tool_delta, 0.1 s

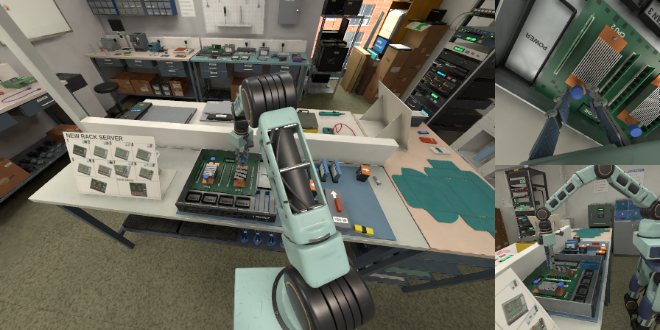R -26 611 607, 0 100 1, -72 0 -69, 31. Base. Head -1 47. Camera 697, 0 73 68, 100 0 0

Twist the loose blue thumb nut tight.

R500500500499500448507 B500500500
